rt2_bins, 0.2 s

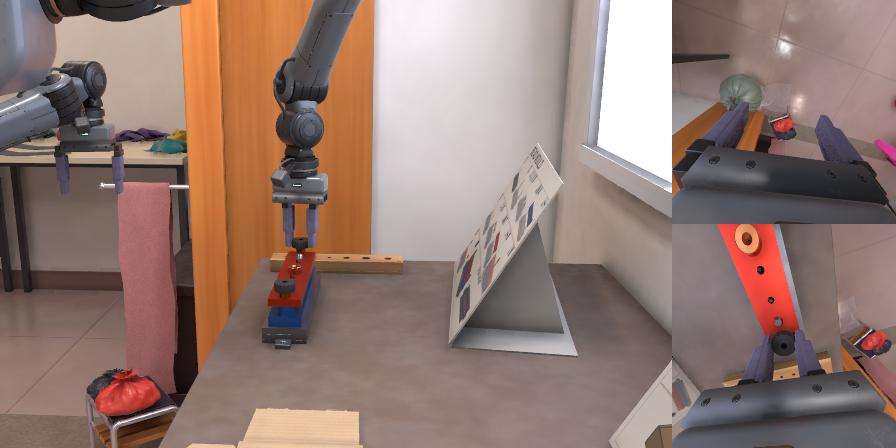R 333 -485 101, 0 0 -100, 22 97 0, 32. L 457 -75 179, 0 0 -100, 0 100 0, 94. Base. Camera -973 -480 466, 97 -5 -25, -5 -100 0

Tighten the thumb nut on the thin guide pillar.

0 128 128 128 127 128 64 142 128 128 128 128 128 128 0 128 128 128
